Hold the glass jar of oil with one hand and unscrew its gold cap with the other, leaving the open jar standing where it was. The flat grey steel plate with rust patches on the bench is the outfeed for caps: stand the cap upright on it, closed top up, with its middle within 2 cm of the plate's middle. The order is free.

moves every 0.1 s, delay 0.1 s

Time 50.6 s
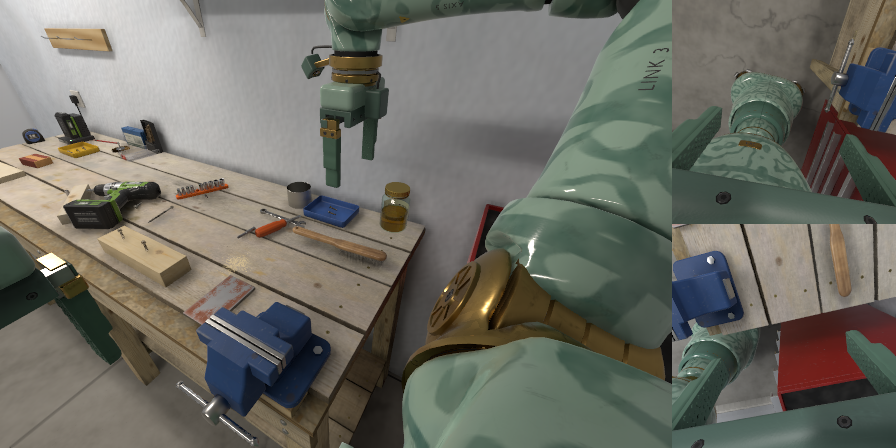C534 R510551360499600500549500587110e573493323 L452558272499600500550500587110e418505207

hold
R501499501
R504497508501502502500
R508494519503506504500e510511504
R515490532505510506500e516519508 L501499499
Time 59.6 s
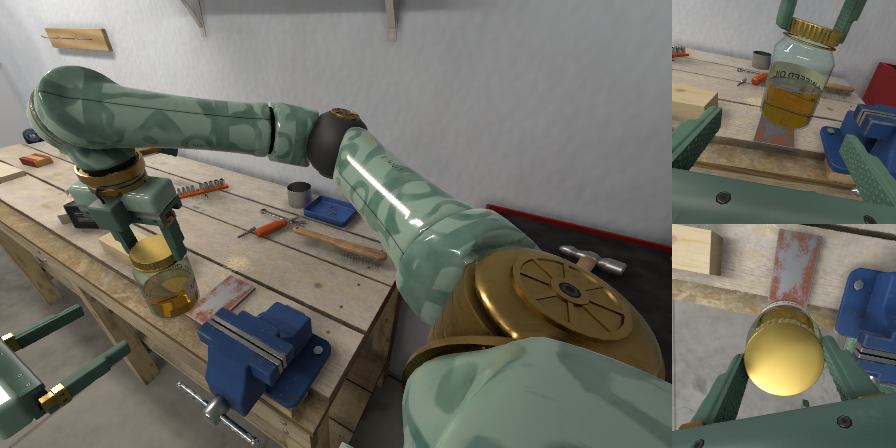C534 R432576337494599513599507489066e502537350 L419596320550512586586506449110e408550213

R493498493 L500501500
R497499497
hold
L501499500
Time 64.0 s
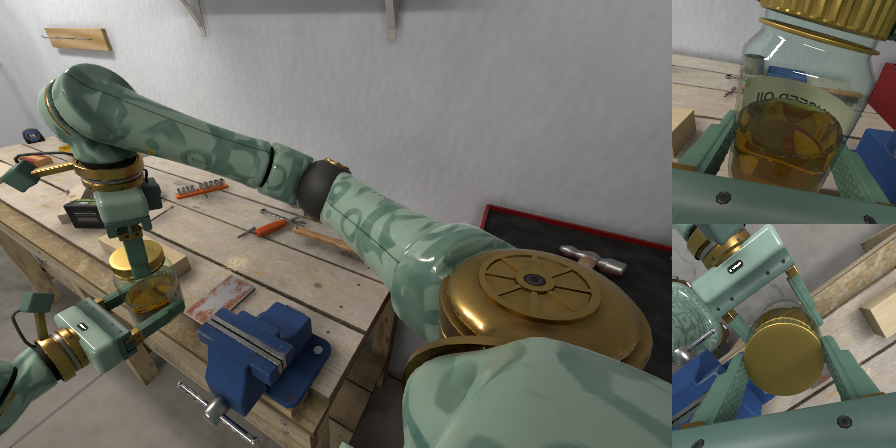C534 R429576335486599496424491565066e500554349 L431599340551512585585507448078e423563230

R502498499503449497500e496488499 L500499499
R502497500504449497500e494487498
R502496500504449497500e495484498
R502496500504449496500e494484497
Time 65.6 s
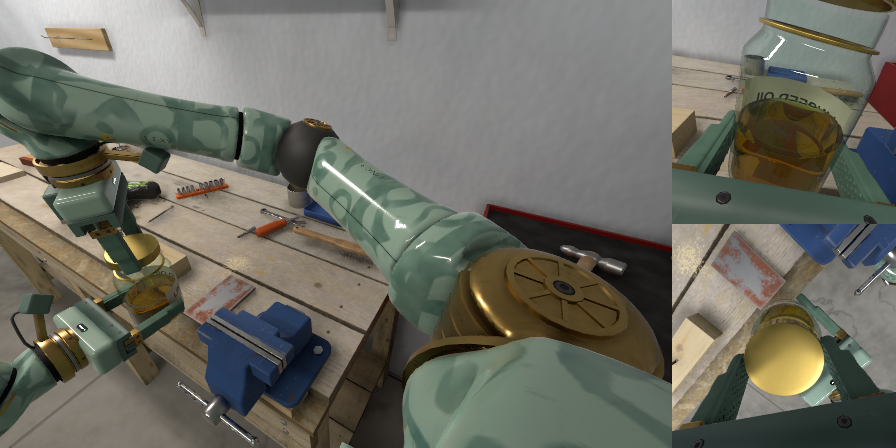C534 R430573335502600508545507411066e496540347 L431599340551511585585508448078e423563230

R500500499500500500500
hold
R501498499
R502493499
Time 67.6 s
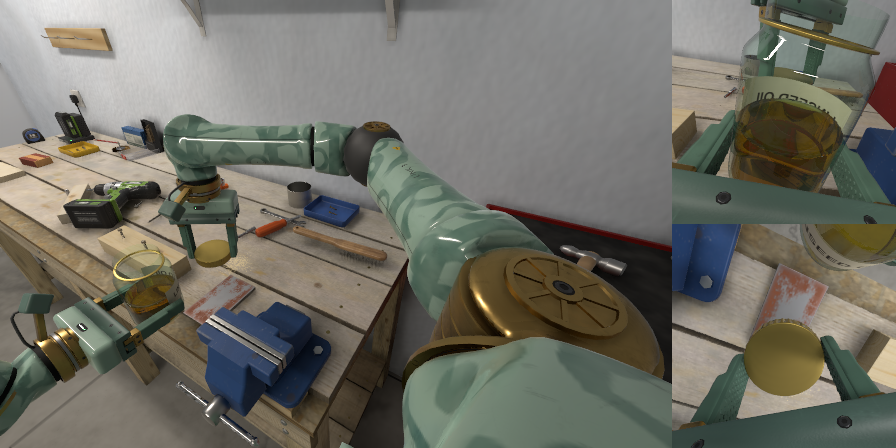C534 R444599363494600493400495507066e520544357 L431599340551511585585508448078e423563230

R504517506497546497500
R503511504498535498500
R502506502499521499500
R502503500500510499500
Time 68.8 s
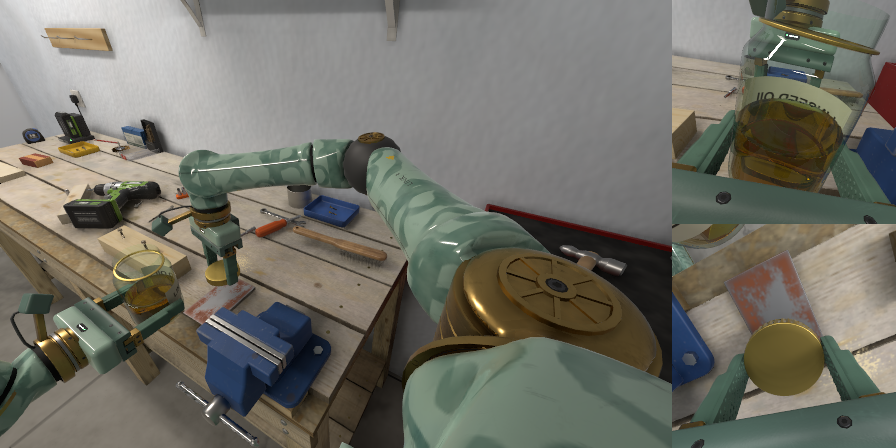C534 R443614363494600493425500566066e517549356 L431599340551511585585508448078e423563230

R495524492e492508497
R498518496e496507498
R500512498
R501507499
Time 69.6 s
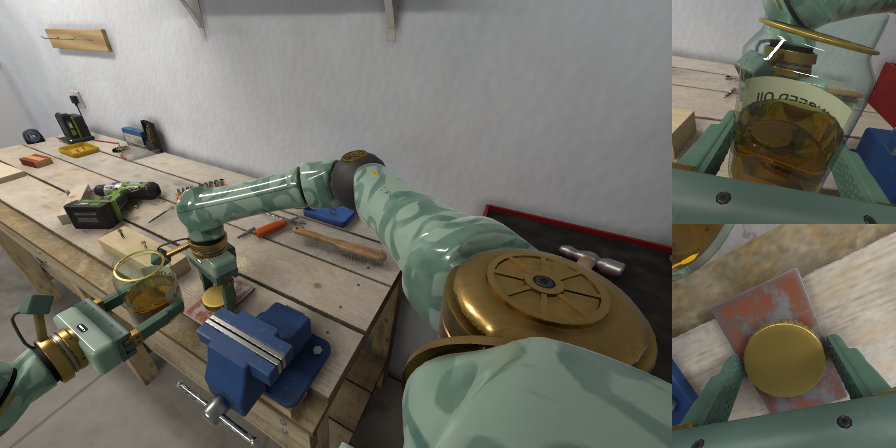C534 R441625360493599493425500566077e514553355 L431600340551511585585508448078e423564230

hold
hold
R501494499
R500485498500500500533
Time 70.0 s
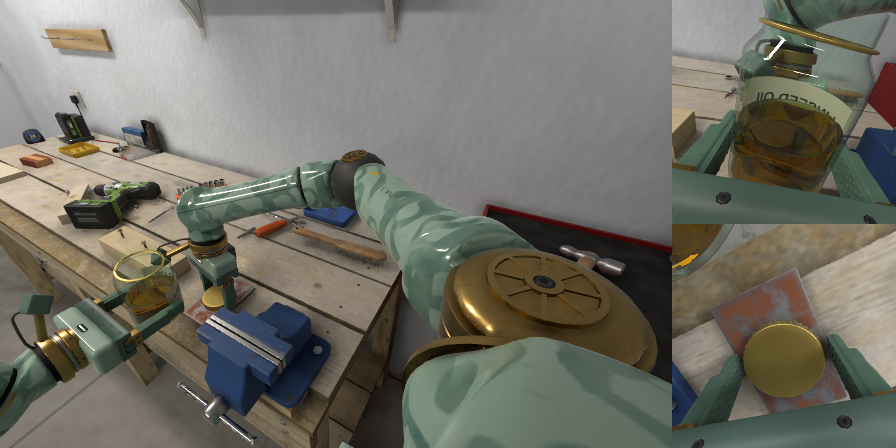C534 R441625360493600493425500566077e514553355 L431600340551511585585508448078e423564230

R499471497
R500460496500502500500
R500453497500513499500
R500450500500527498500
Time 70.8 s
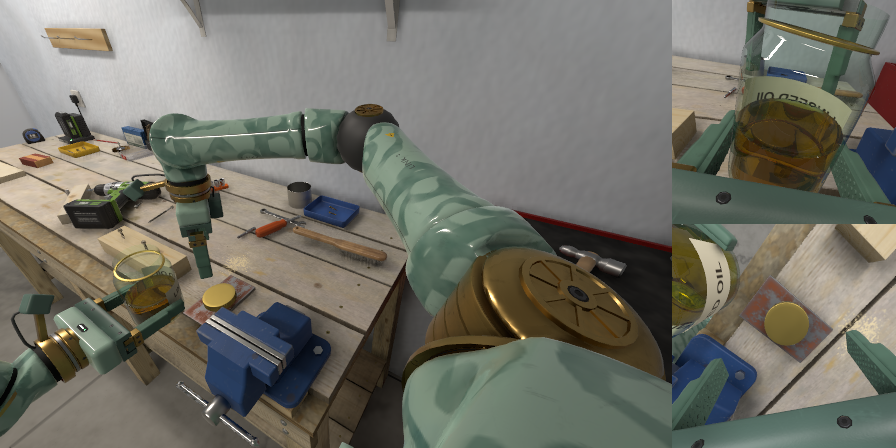C534 R441589360493600497479501598110e517531354 L431600340551511585585508448078e423563230

R496453492503547500500
R492459480504548501500
R487472468503548502500
R484486461503547503500
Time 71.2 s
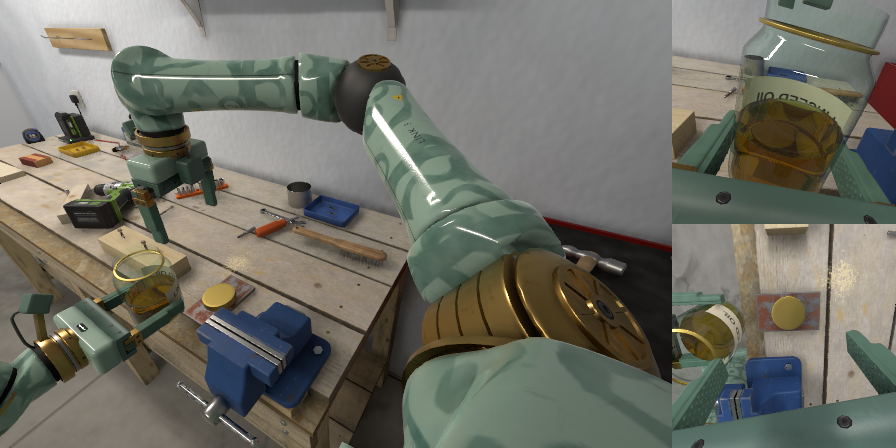C534 R438570355493600506549498587110e513517349 L431599340551511585585508448078e423563230

R484496461502547504500
R486501465501548505500e483485485
R490503472499547506500e486495491
R492503479499544507500e489494491
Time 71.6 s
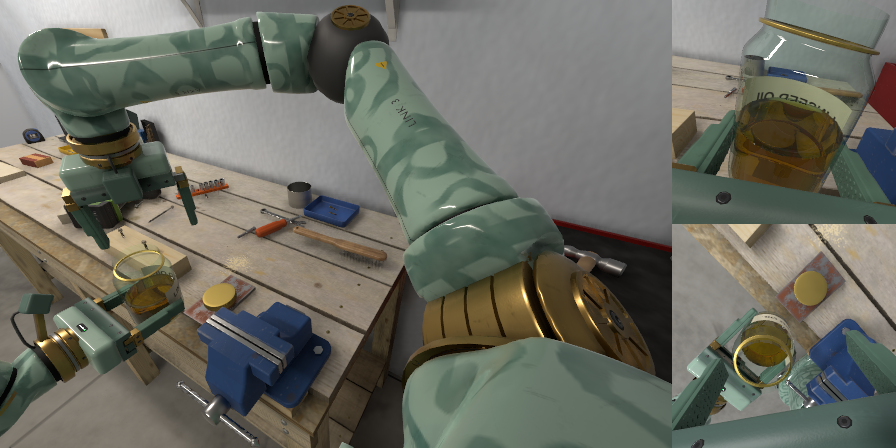C534 R432569339495599512595501533110e506510342 L431600340551511585585508448078e423563230

R495502486499533505500
R497500490500521503500
R499500494500510502500
hold
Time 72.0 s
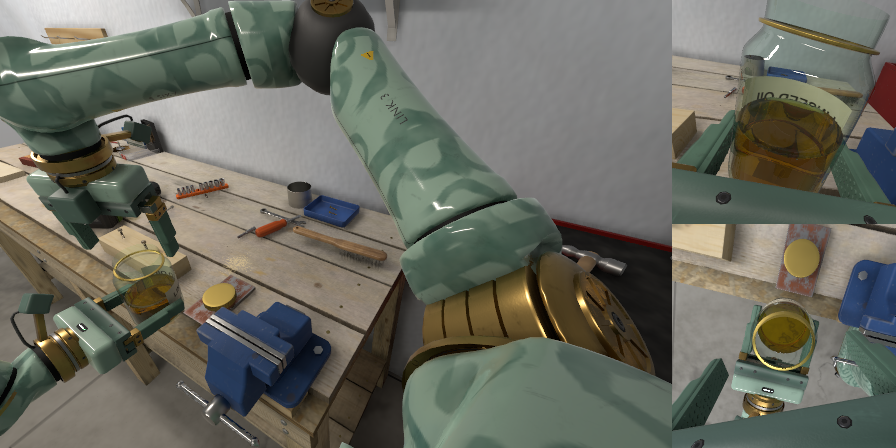C534 R430570333494599514599507489110e503507339 L431599340551511585585508448078e423563230

hold
hold
R500506500500500500494
R499514500
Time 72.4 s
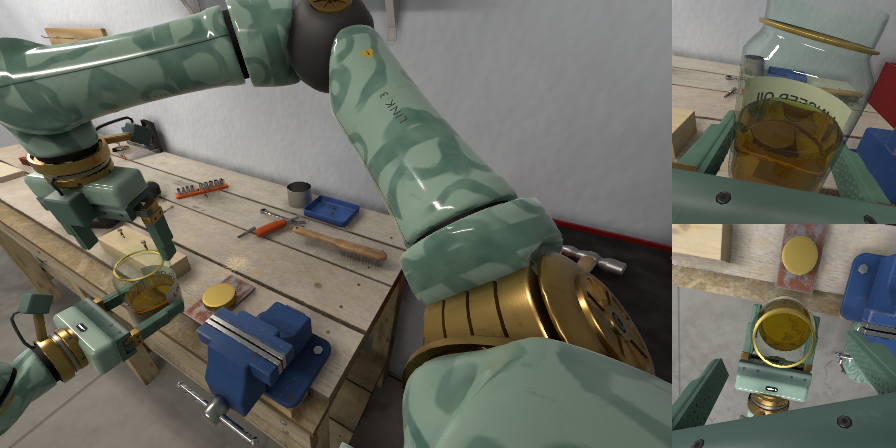C534 R429570333494599514599508489106e503507339 L431599340551511585585508448078e423563230

R499525502
R499533503
R499532503
R499525503
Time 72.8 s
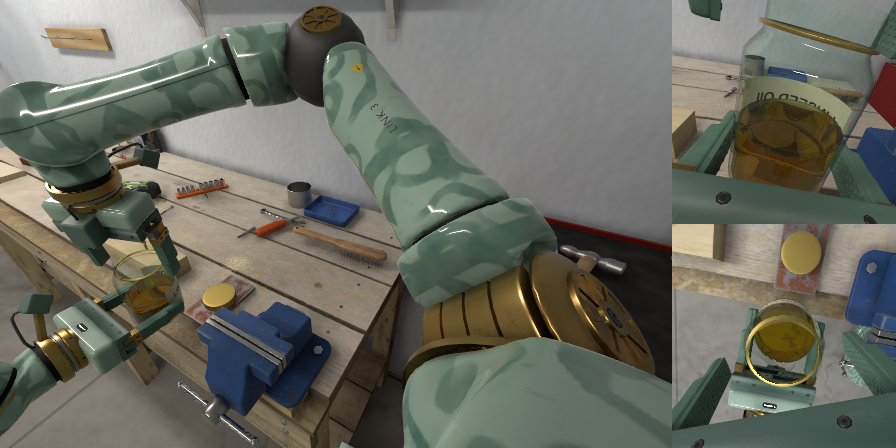C534 R429582334494599514599507488104e501513342 L431599340551511585585508448078e423563230

R500516501
R500509500
hold
hold
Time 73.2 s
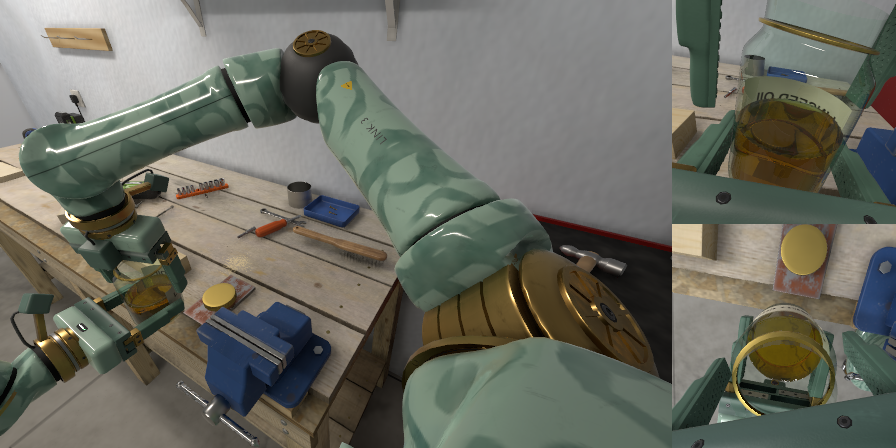C534 R428589335494599514599508488104e500516342 L431599340551511585585508448078e423563230

R501499499500500500460
R501499499500500500460
R501499500500500500460
R500499500500500500490
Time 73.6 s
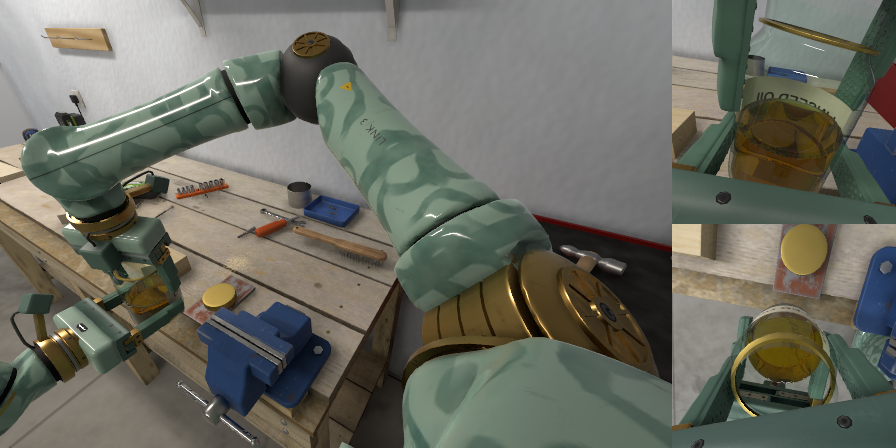C534 R428589335494599514599508488079e500516342 L431599340551511585585508448078e423563230

R500499500500500500490
R501500499500500500490
hold
hold
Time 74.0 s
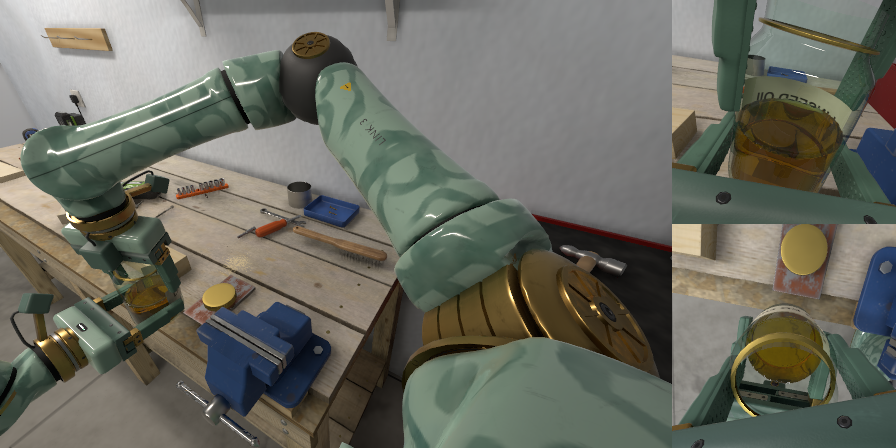C534 R428589335494599513599507488080e500516342 L431600340551511585585508448078e423563230

R500499500
hold
hold
L501498499501500500532
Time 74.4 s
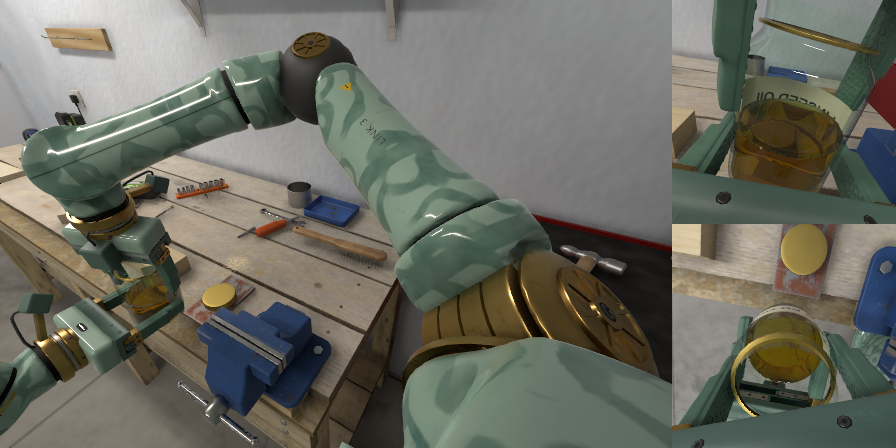C534 R428589335494599513599507488080e500516342 L431599340551511585585508448078e423563230

hold
hold
hold
L500500499
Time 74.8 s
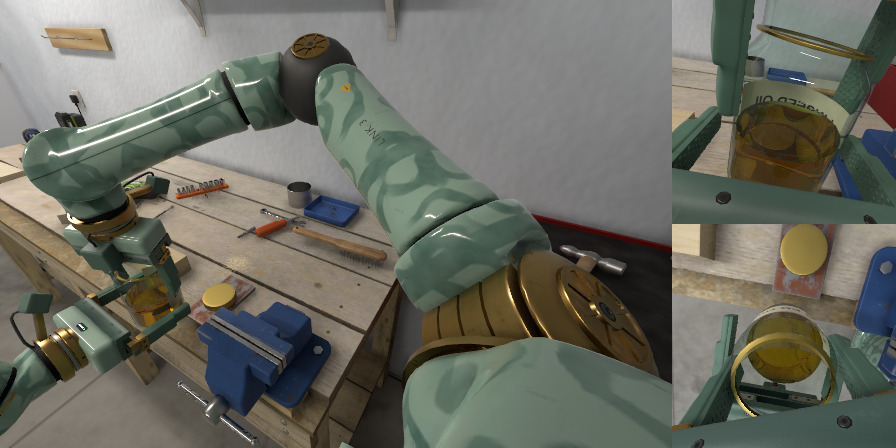C534 R428589335494599513599507488080e500516342 L431599340551510585585508448110e423563230

L498499496
L496499491
R504498501 L492498485
R508498504 L489497479
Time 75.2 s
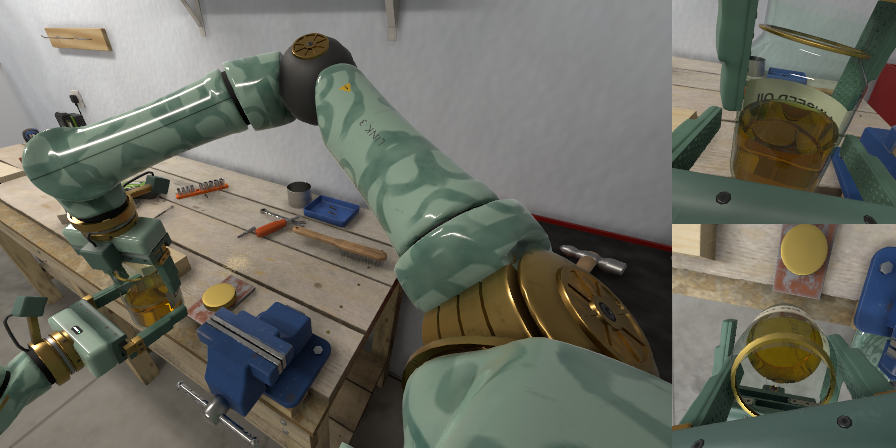C534 R428589335494599513599507488080e500516343 L430599338551510585585508448110e419562226

R513497509 L487495475
R518497514 L487495475
R523497518500500499500 L489496479
R528498522e529508515 L491498483
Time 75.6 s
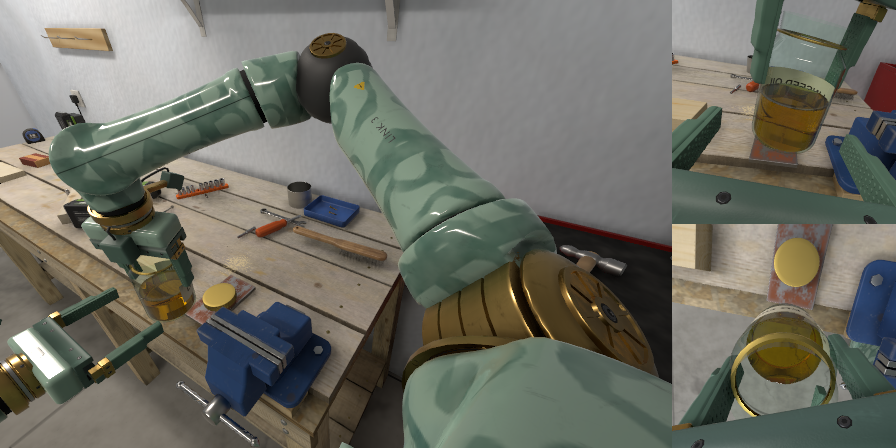C534 R435589340494599513599507488080e508517347 L424598328551510586585508448110e411558217

R533498526499499499500e537514518 L494498488
R537498530 L497498493
R539497531
R540497531500500499500e541517511
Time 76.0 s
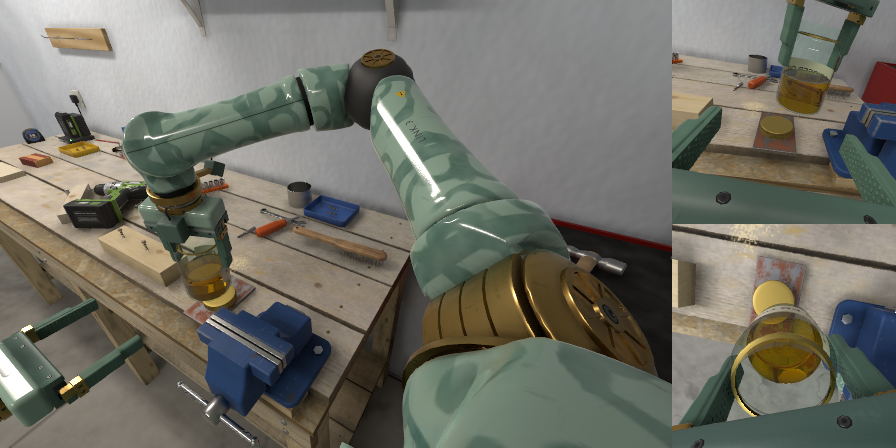C534 R449589353495599512599506489080e525522354 L421597323551511585585508448110e409557214

R540497531e541520509
R539497531500499499500
R539497531 L501499499
R539497532500500499500
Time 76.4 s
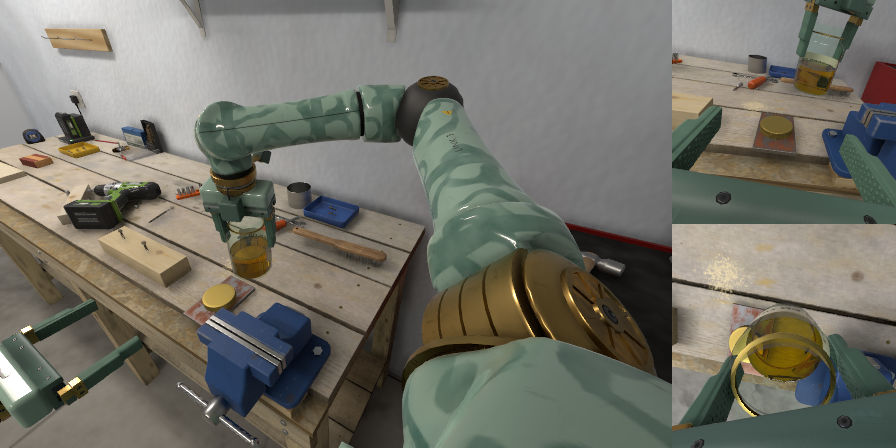C534 R466589367496599512599505490080e543531356 L421598323551511585585508448110e409558214

R539496532500500499500
R539496531500500499500
R539497532500500499500
R539497532500500499500
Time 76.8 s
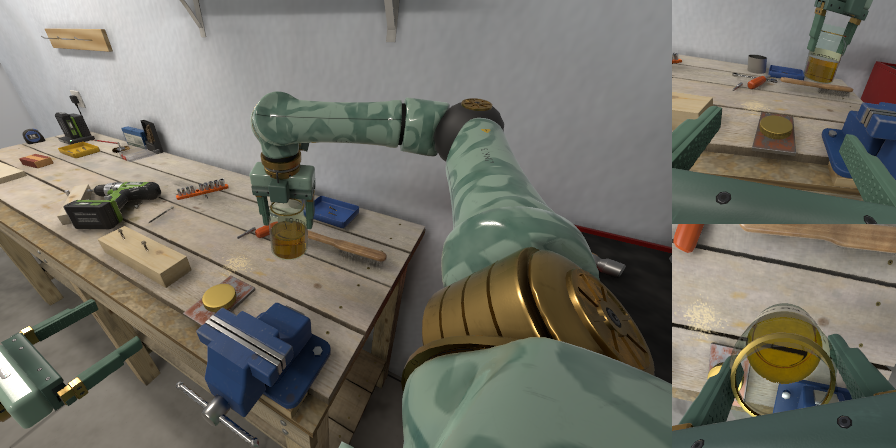C534 R484588381497599512599504490080e556538355 L421598323551511585585508448110e409557214

R539497532500499499500
R539497532500499499500
R539496532500500499500
R539496532500500498500
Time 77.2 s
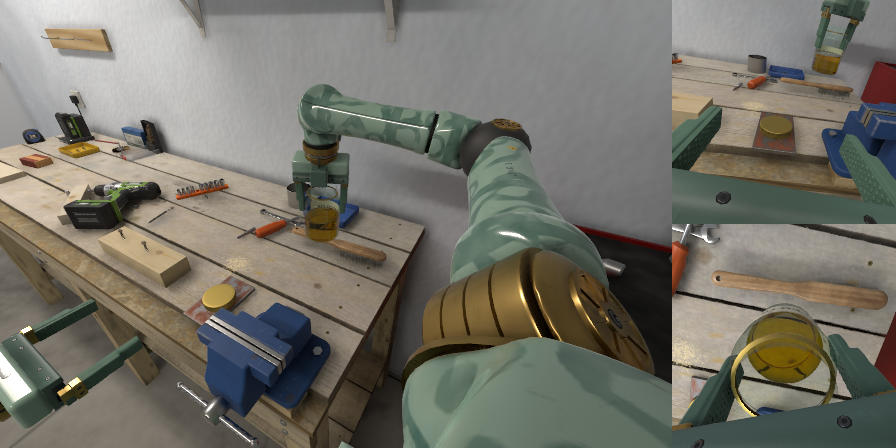C534 R501588396498599511600503491080e564543353 L421598323551511585585508448110e409557214

R539497532
R540497532500500499500
R540496532
R539497532500499499500
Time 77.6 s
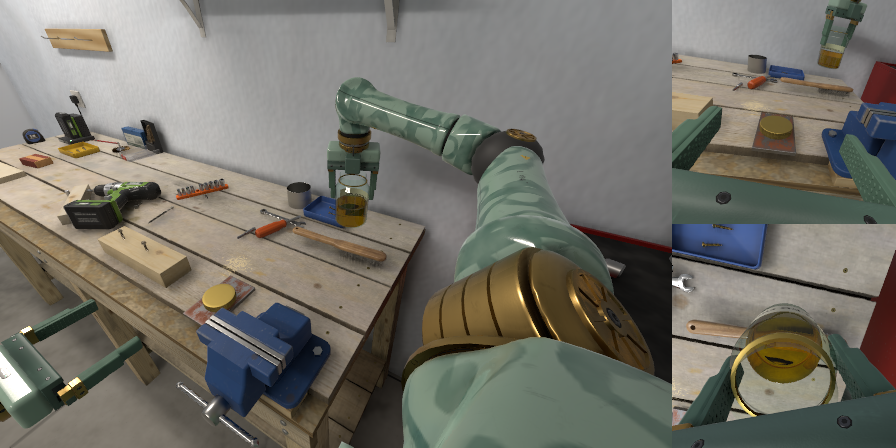C534 R518588410499599510600502492080e567545352 L421598323551511585585508448110e409557214

R538502532
R537507531500500499500
R535515529
R532523527
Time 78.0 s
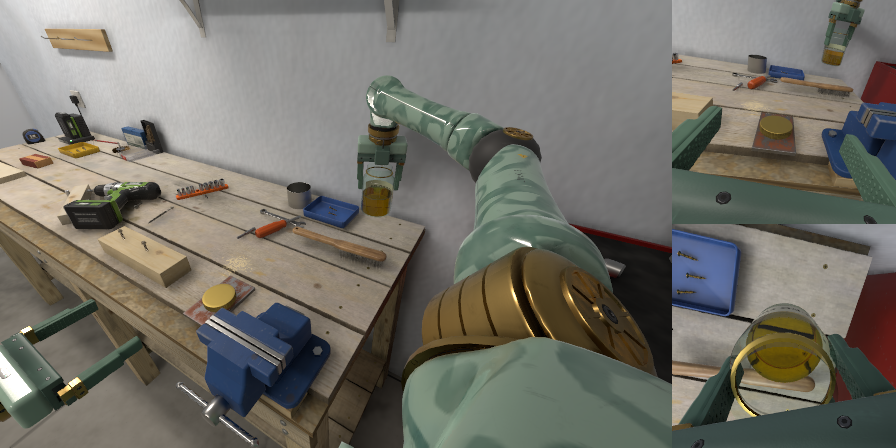C534 R535591424500600509600501492080e563544353 L421598323551511585585508448110e409557214

R526529522501499499500
R520530517
R513527511501500499500
R506522506
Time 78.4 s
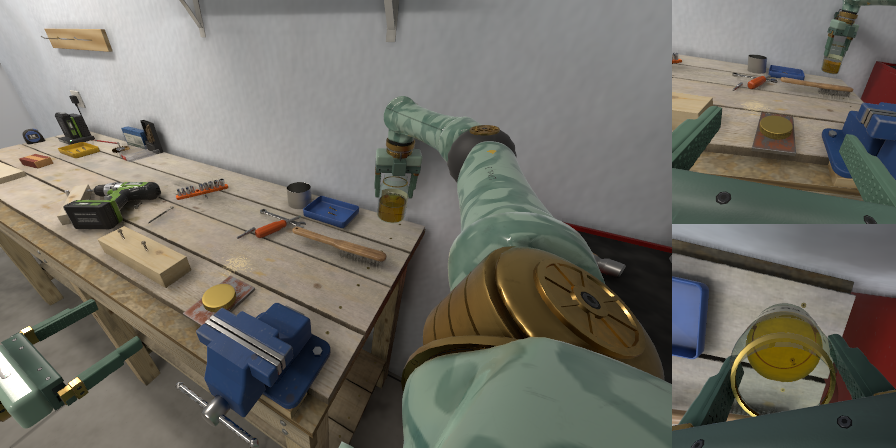C534 R546604432500600510600500493080e555545356 L421598323551511585585508448110e409557214

R502515503
R500508501
R500504499
R500502499
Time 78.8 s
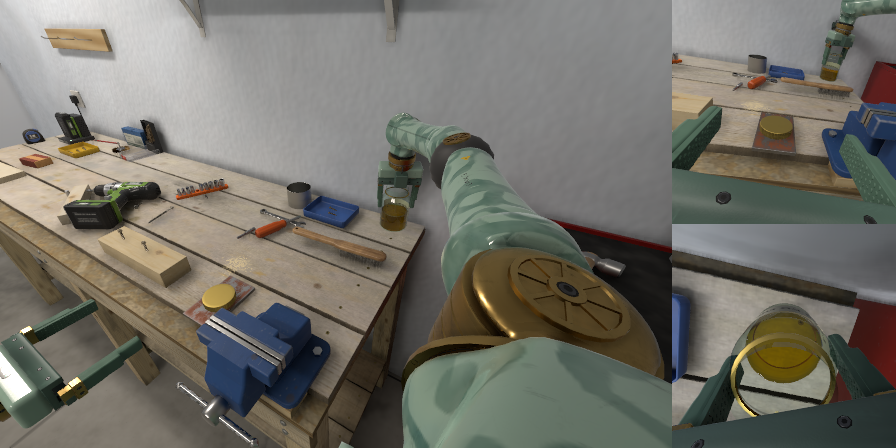C534 R547611434501599510600500492080e552548356 L421598323551511585585508448110e409557214

R500500499
hold
hold
hold
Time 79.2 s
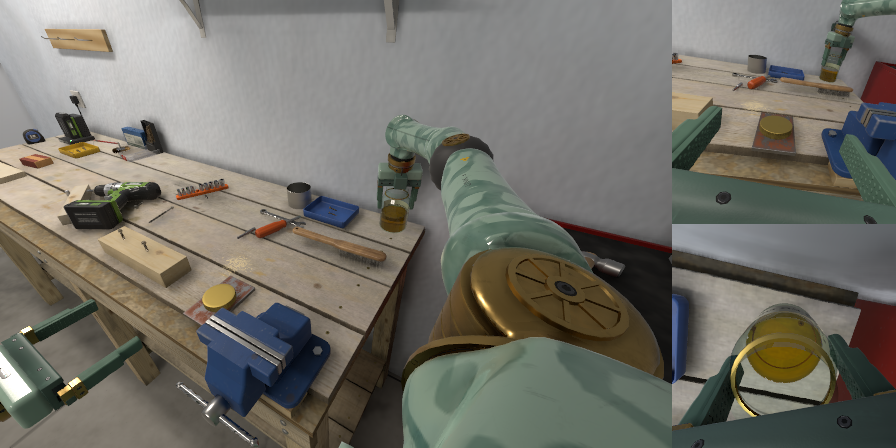C534 R547612434501599510600500492080e552548357 L421598323551511585585508448110e409557214

R500502499500500500524
hold
R500501500
hold
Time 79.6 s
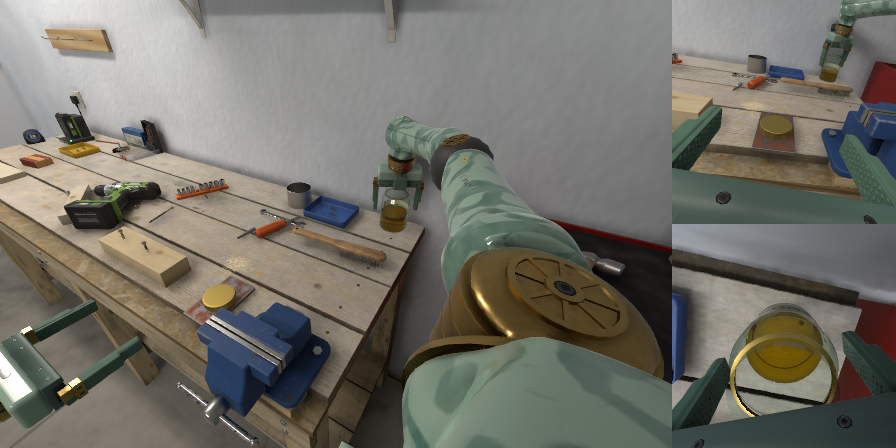C534 R547612434501599510600500492104e552548357 L421598323551511585585508448110e409557214

R500495499
R500490499
R500481497
R500469495
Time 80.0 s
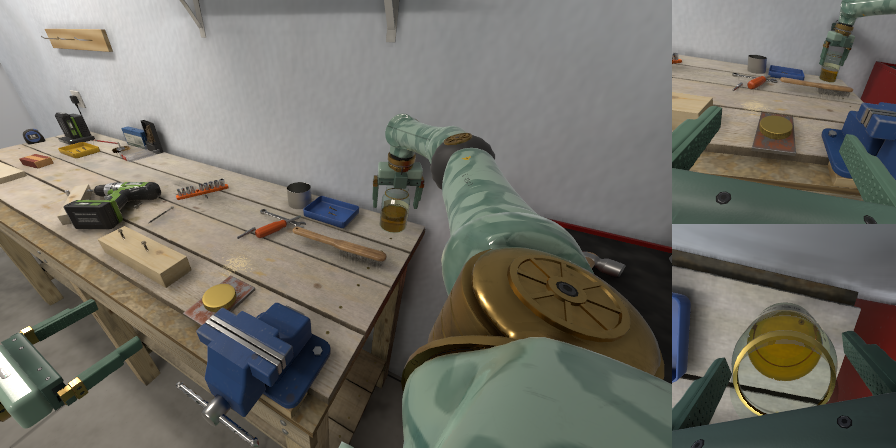C534 R546609434501599510600500492104e555546356 L421598323551511585585508448110e409557214

R500463489
R499464480499500500500
R498471475
R498481475
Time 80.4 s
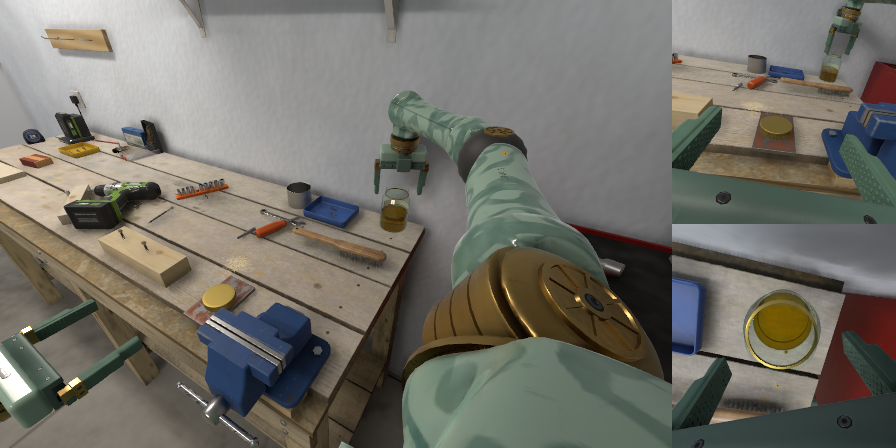C534 R546594427500600510600500493104e567545352 L421598323551510585585508448110e409558214

R499489479500500500500
R500493485
R500497491
R500499496
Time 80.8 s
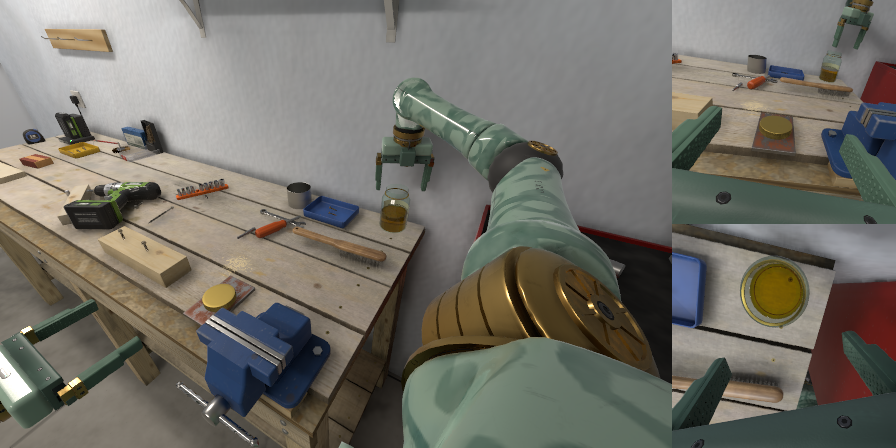C534 R546589420501599511600500493104e573548349 L421598323551510585585508448110e409557214

hold
hold
hold
hold
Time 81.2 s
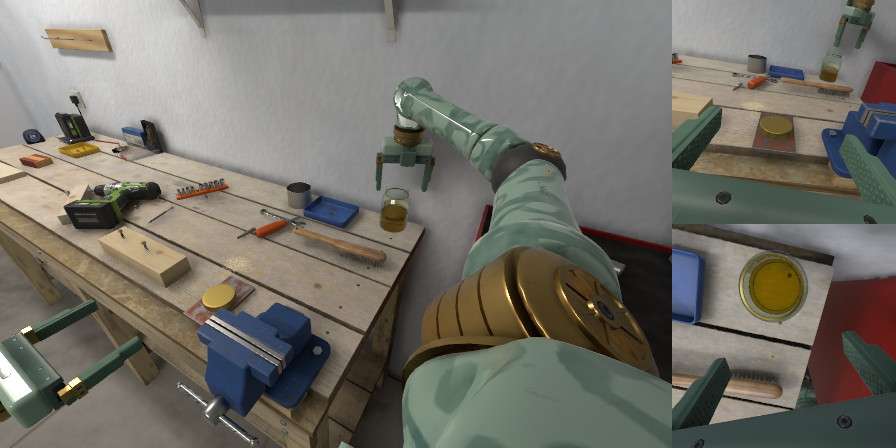C534 R546590419501599510600500493104e573548349 L421598323551511585585508448110e409557214

R499500499
hold
R500500499
hold
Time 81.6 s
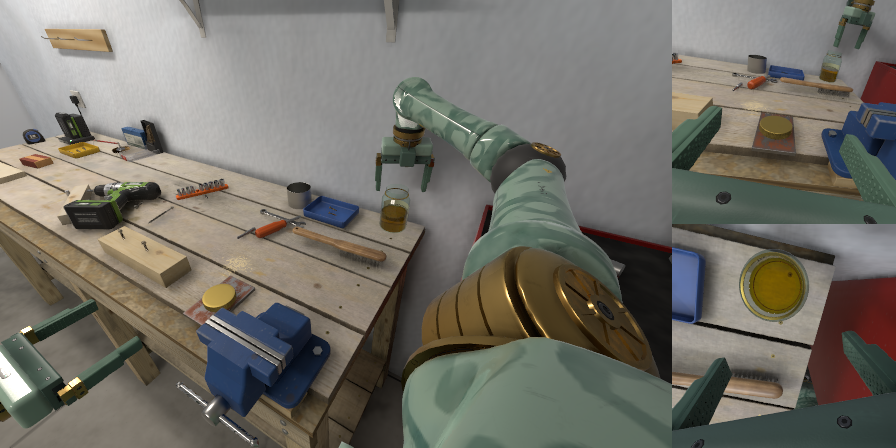C534 R545590419501599510600500493104e574548349 L421598323551511585585508448110e409557214

hold
hold
hold
hold
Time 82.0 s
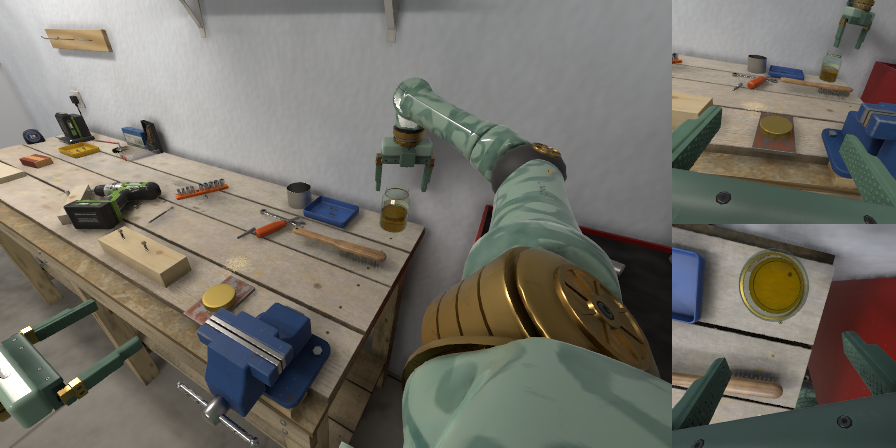C534 R545590419501600510600500493104e574548348 L421598323551511585585508448110e409557214

hold
hold
hold
hold
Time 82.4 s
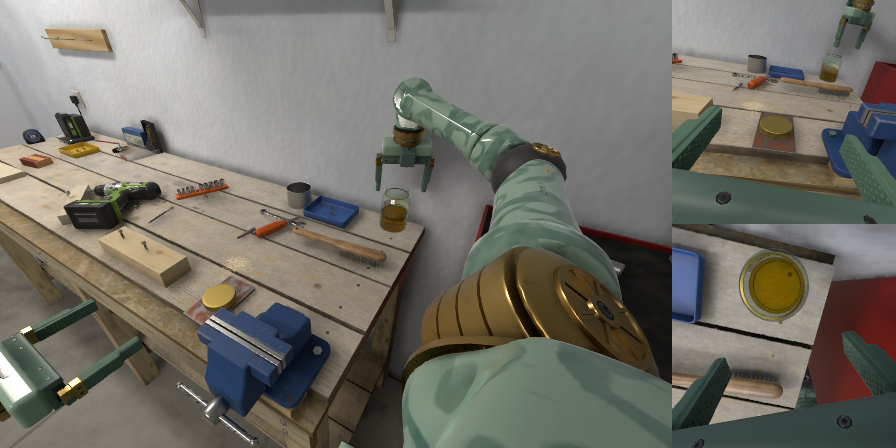C534 R545590419501600510600500493104e574548349 L421598323551511585585508448110e409557214

hold
hold
hold
hold
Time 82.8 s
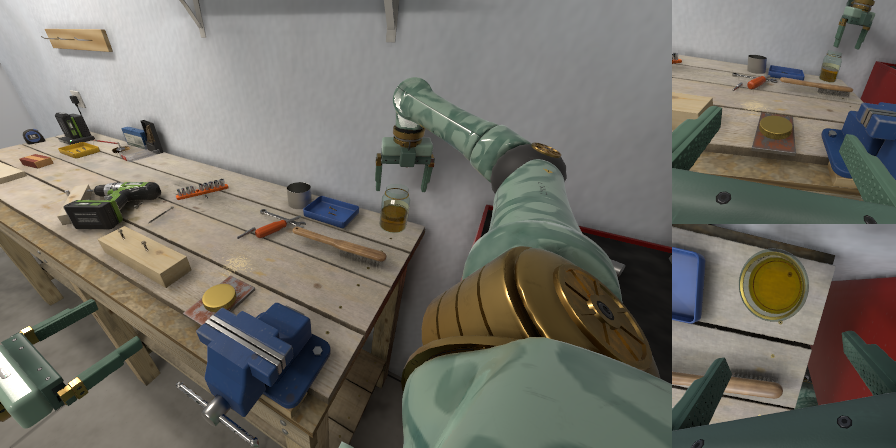C534 R545590419501600510600500493104e574548349 L421598323551511585585508448110e409557214

hold
hold
hold
hold
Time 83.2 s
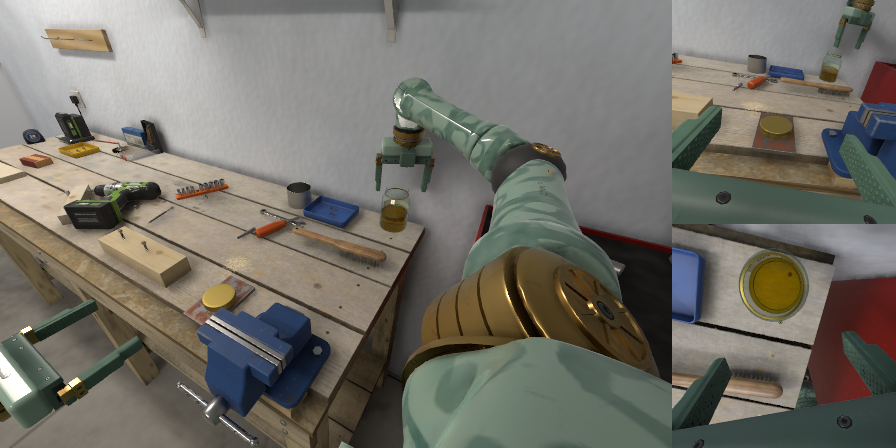C534 R545590419501600510600500493104e574548349 L421598323551511585585508448110e409557214

done
